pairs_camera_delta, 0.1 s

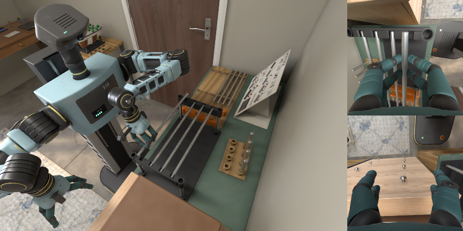R -333 274 566, 7 66 75, 55 -65 52, 112, tips 19 -66 131, 19 66 131, -19 66 131, -19 -66 131. L -103 105 708, 29 72 63, -82 -16 56, 6, tips 19 10 130, 19 -12 131, -19 -12 131, -19 10 131. Base. Camera 835, -7 -66 -75

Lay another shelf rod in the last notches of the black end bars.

R: position x=+1 y=-1 z=+0 rotation rx=-0.1 ry=+0.0 rz=+0.0 thumb thumb_x=+0 thumb_y=+0 thumb_z=+0 index index_x=+0 index_y=+0 index_z=+0 middle middle_x=+0 middle_y=+0 middle_z=+0 ring ring_x=+0 ring_y=+0 ring_z=+0 | L: position x=-2 y=+8 z=+6 rotation rx=-0.5 ry=+0.0 rz=+0.3 grip=-6 thumb thumb_x=+0 thumb_y=-12 thumb_z=-5 index index_x=+0 index_y=+22 index_z=-11 middle middle_x=+0 middle_y=+22 middle_z=-12 ring ring_x=+0 ring_y=-22 ring_z=-12 | base forward=+0 left=+0 turn_left=+0.0
